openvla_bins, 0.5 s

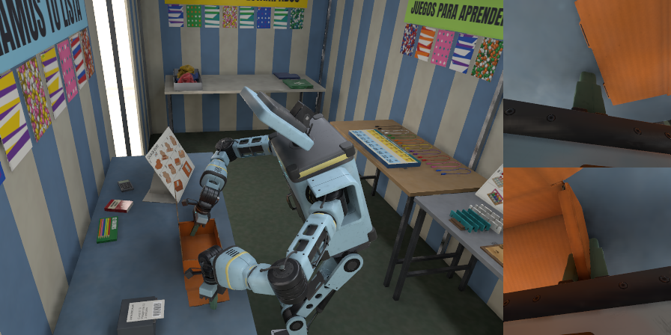R -271 296 1632, -41 84 35, -23 -47 85, 9. L -136 493 1275, -2 91 41, 36 -38 85, 0. Base. Camera 1041, 4 -89 -46

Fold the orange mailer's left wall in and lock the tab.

128 128 128 128 128 128 3 126 122 135 128 128 128 0 128 128 128
